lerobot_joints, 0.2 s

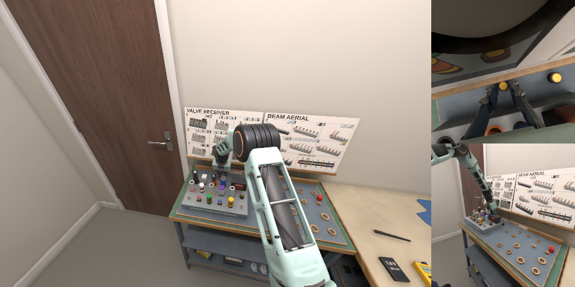R joints -21 53 3 81 -19 31 38, 655 226 39, 31 -1 -95, -1 -100 0, 26. Torso joints 377. Base. Camera 8 151 714, 82 15 -55, 18 -98 0
{"j1.pos": -20.8, "j2.pos": 52.9, "j3.pos": 3.3, "j4.pos": 80.7, "j5.pos": -19.1, "j6.pos": 31.1, "j7.pos": 37.9, "grip.pos": 19, "t1.pos": 377.3, "forward.pos": 0.0, "left.pos": 0.0, "turn_left.pos": 0.0}

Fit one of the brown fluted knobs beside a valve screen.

{"j1.pos": -20.6, "j2.pos": 51.4, "j3.pos": 3.6, "j4.pos": 80.9, "j5.pos": -18.8, "j6.pos": 32.5, "j7.pos": 37.4, "grip.pos": 12, "t1.pos": 377.4, "forward.pos": -0.1, "left.pos": -0.1, "turn_left.pos": 0.0}
